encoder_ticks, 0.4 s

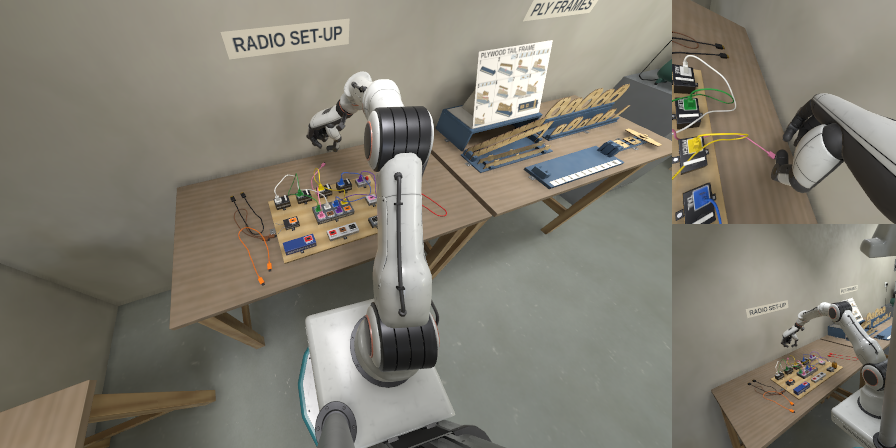R joints 10 40 69 -125 -61 116, 804 -16 135, 9 -5 -99, 65 76 2, 8, tips 24 46 155, 25 88 157, 9 61 105, -14 57 94, -31 55 85. Torso joints 508. Base. Camera 13 138 715, 57 -14 -81, -25 -97 0
2166,2508,2828,626,1352,3363,8,24,46,155,25,88,157,9,61,105,-14,57,94,-31,55,85,508,0,0,2048

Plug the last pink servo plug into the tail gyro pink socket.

2168,2657,2664,617,1317,3498,8,24,45,155,25,88,156,9,62,105,-14,57,93,-30,56,84,508,0,0,2048
